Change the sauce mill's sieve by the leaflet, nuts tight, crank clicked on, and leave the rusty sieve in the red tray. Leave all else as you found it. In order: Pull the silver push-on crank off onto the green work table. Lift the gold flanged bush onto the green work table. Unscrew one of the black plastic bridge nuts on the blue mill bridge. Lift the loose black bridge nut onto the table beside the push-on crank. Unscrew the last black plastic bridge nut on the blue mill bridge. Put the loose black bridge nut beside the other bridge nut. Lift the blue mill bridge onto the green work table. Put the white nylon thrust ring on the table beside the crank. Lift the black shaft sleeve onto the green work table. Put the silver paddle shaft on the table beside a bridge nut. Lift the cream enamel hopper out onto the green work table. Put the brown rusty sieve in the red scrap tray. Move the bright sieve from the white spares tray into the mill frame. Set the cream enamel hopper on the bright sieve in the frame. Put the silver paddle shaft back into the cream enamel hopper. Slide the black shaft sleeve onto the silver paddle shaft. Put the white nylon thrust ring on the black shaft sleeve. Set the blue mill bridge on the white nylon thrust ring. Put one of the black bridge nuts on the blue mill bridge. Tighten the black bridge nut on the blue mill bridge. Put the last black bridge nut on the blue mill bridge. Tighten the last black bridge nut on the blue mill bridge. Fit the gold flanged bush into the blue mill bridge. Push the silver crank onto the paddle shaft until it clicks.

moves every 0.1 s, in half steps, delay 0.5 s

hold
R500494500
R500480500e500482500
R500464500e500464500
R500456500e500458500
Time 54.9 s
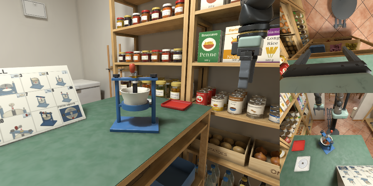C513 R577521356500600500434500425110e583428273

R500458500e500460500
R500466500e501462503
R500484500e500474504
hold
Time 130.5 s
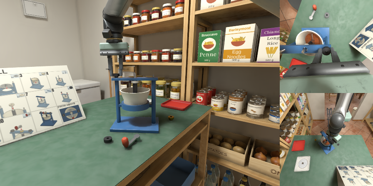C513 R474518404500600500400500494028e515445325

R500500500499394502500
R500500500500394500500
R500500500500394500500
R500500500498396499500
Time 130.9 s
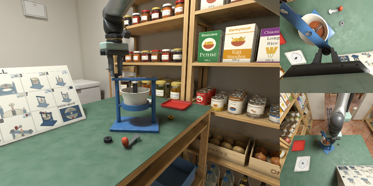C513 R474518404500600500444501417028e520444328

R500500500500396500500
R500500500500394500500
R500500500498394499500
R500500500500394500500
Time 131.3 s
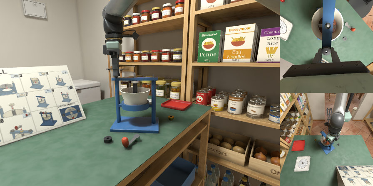C513 R474518404500600500523500403028e524444330

R500500500500394500500
R500500500500418500500
R500500500500462500500
hold
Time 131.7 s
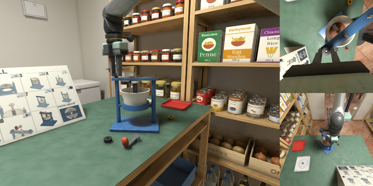C513 R474518404500600500587500450028e528446333

hold
R500500500500500500513
hold
hold
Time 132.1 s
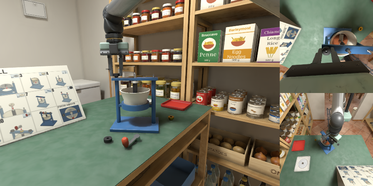C513 R474518404500600500600500505028e530446335

hold
R500500500500508500500
R500500500500546500500
R500500500500586500500
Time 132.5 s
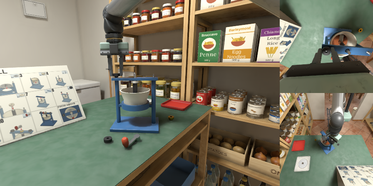C513 R474518404500600500600500506041e530446335

R500500500500602500500
R500500500500606500500
R500500500500606500500
R500500500500604500500
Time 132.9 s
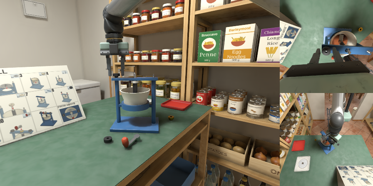C513 R474518404500600500600500490041e530446334

R500500500500606500500
R500500500498606499500
R500500500498606499500
R500500500500606500500
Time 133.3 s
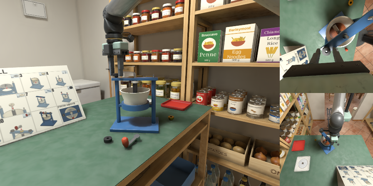C513 R474518404500600500562500421041e526445331

R500500500500604500500
R500500500500604500500
R500502500500606500500
R501500498500606500500
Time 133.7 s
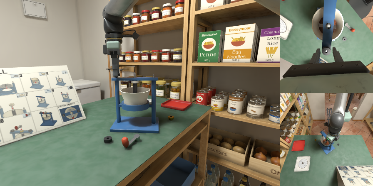C513 R474518404500600500495500400041e523445330

R500500500500606500500
R500500500500606500500
R500500500500604500500
R500500500500604500500
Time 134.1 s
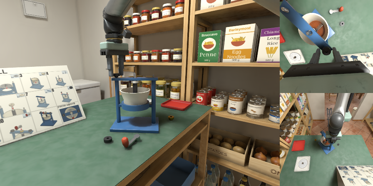C513 R474518404500600500424500435041e519444327

R500500500500606500500
R500500500500606500500
R500500500500606500500
R500500500500606500500
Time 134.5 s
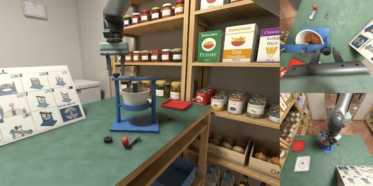C513 R474518404500600500402500522041e514445324

R500500500500606500500
R500500500500604500500
R500500500500604500500
R500500500500598500500
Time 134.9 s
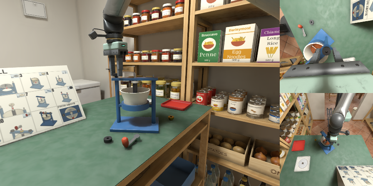C513 R474518404500600500441500581041e511445322

R500500500500560500500
R500500500500520500500
hold
R500500500500500500500
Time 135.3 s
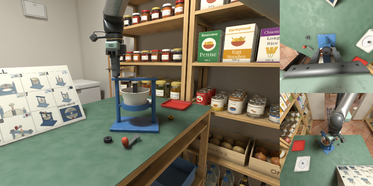C513 R474518404500600500528500596041e506447320

R500500500500500500460
R500500500500500500460
R500500500500500500471
hold
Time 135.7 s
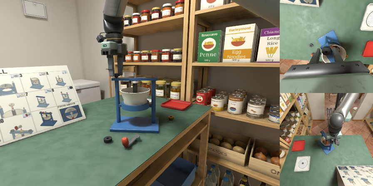C513 R474518404500600500553500585041e504448320

R500500500500492500500
R500500500500454500500
R500500500500414500500
R500500500500398500500
R500500500500394500500
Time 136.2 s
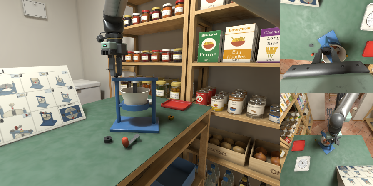C513 R474518404500600500553500585029e504448320

R500500500500394500500
R500500500500396500500
R500500500500394500500
R500500500500394500500
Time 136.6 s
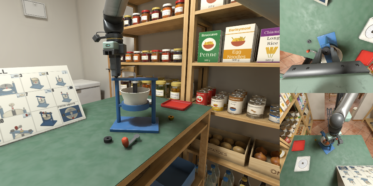C513 R474518404500600500521500598029e506447320

R500500500500394500500
R500500500500394500500
R500500500500394500500
R500500500500394500500
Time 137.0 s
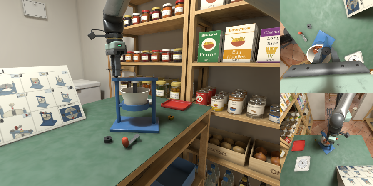C513 R474518404500600500435500576029e511445323

R500500500500394500500
R500500500500394500500
R500500500500396500500
R500500500500394500500
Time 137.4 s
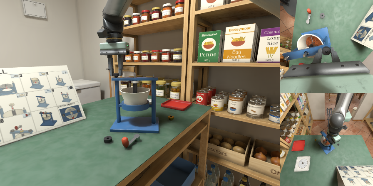C513 R474518404500600500400500504029e515445325

R500500500500394500500
R500500500500394500500
R500500500500394500500
R500500500500394500500
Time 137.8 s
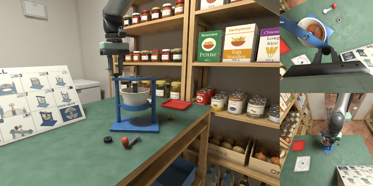C513 R474518404500600500422500437029e518444327

R500500500500396500500
R500500500500396500500
R500500500500394500500
R500500500500394500500
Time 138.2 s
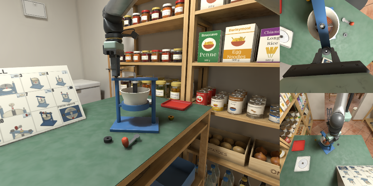C513 R474518404500600500492500400029e522444329

R500500500500394500500
R500500500500402500500
R500500500500440500500
R500500500500480500500
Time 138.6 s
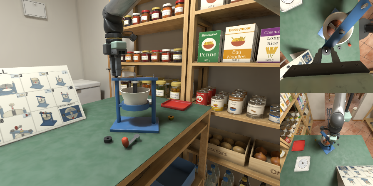C513 R474517404500600500575500433029e527445332

hold
hold
R500500500500500500513
hold
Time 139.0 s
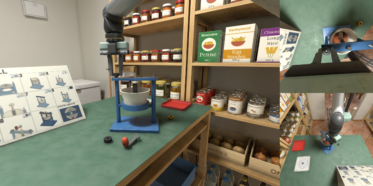C513 R474517404500600500600500496029e530446334

hold
hold
R500500500500524500500
R500500500500564500500
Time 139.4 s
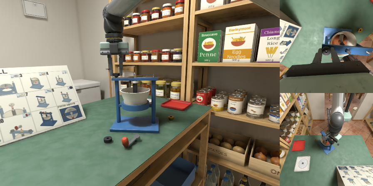C513 R474517404500600500600500505040e530446334

R500500500500590500500
R500500500500598500500
R500500500500600500500
R500500500500600500500
R500500500498600499500
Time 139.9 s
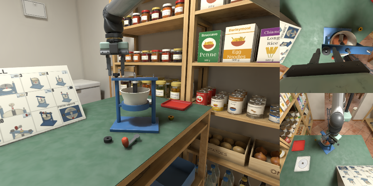C513 R474517404500600500600500491042e529446334

R500500500498600499500
R500500500500600500500
R500500500500600500500
R500500500500600500500
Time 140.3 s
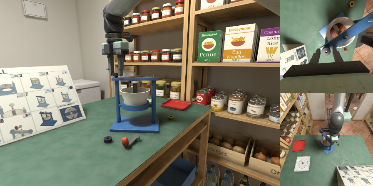C513 R474518404500600500566500425042e526445331

R500500500500600500500
R500500500500598500500
R500500500500598500500
R500500500500600500500
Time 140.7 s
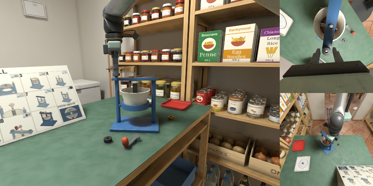C513 R474517404500600500494500400042e522444329

R500500500500600500500
R500500500500600500500
R500500500500600500500
R500500500500600500500
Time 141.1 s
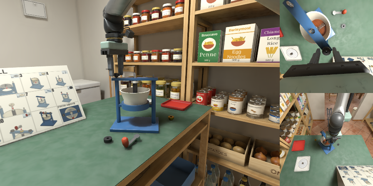C513 R474517404500600500426500432042e518444327

R500500500500600500500
R500500500500598500500
R500500500500598500500
R500500500500600500500
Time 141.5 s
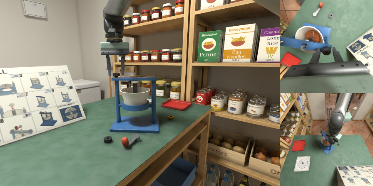C513 R474517404500600500400500494042e515444325

R498500499500600500500
R500500500500576500500
R500502500500536500500
hold
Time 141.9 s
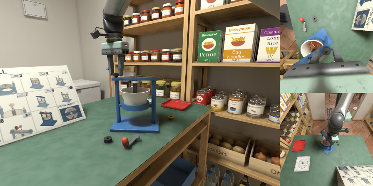C513 R474517404500600500424500565042e511445323

R500500500
R500500500500498500460
R500500500500500500460
R500500500500500500463
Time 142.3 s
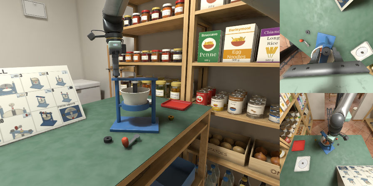C513 R474517404500600500484500599042e508447321

hold
R500500500500492500500
R500498500500456500500
R500498500500420500500
